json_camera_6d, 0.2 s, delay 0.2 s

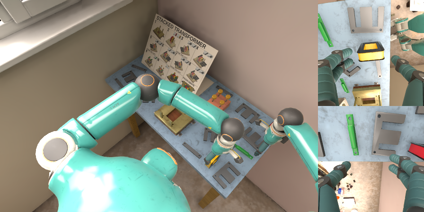R 447 168 863, 5 54 84, 70 -62 36, 77, tips 0 -50 146, 12 44 147, -12 44 147. L 235 199 811, 5 54 84, -84 48 -26, 77, tips 0 50 146, 12 -45 147, -12 -45 147. Base. Camera 916, -6 -54 -84
{"right": {"position": [0.447, 0.168, 0.863], "rotation": [-0.712, -0.570, 0.411, 0.700, -0.618, 0.357], "gripper": 0.077, "thumb": [0.000, -0.050, 0.146], "index": [0.012, 0.044, 0.147], "middle": [-0.012, 0.044, 0.147]}, "left": {"position": [0.235, 0.199, 0.811], "rotation": [0.544, 0.689, -0.479, -0.838, 0.479, -0.262], "gripper": 0.077, "thumb": [0.000, 0.050, 0.146], "index": [0.012, -0.045, 0.147], "middle": [-0.012, -0.045, 0.147]}, "base": [0.000, 0.000, 0.000]}

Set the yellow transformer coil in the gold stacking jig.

{"right": {"position": [0.447, 0.168, 0.863], "rotation": [-0.714, -0.568, 0.409, 0.698, -0.619, 0.359], "gripper": 0.077, "thumb": [0.000, -0.048, 0.145], "index": [0.012, 0.047, 0.147], "middle": [-0.012, 0.047, 0.147]}, "left": {"position": [0.235, 0.199, 0.811], "rotation": [0.547, 0.687, -0.478, -0.836, 0.482, -0.264], "gripper": 0.076, "thumb": [0.000, 0.047, 0.145], "index": [0.012, -0.046, 0.147], "middle": [-0.012, -0.046, 0.147]}, "base": [0.000, 0.000, 0.000]}
